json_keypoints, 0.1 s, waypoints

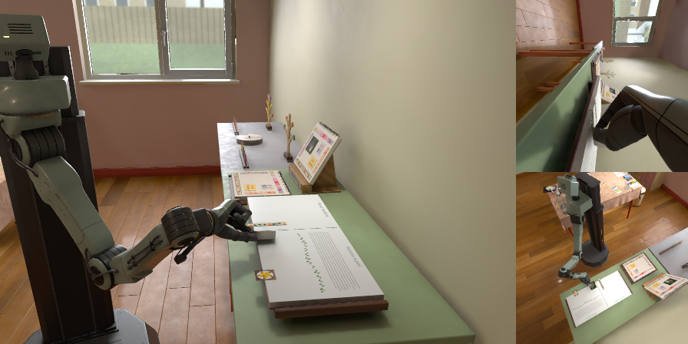R 432 517 47, 10 82 -56, -94 26 22, 0, tips 21 47 148, 23 62 150, 8 54 76, -13 52 67. Base. Camera 1277 163 559, -86 38 -34, 40 92 1
{"arm": {"points": [420.5, 417.8, 114.5, 441.8, 513.9, 45.2, 423.1, 519.2, 49.6], "thumb": [20.7, 46.7, 148.2], "index": [22.8, 61.6, 149.8], "middle": [8.2, 54.1, 75.9], "ring": [-13.4, 52.0, 67.5]}, "base": [0.0, 0.0, 0.000]}

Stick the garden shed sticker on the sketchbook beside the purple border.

{"arm": {"points": [415.6, 419.6, 119.8, 440.2, 514.5, 49.8, 421.2, 519.8, 53.2], "thumb": [18.4, 55.7, 145.2], "index": [24.3, 52.5, 146.4], "middle": [8.3, 53.7, 76.1], "ring": [-13.4, 52.1, 67.5]}, "base": [-0.2, 0.0, 0.000]}
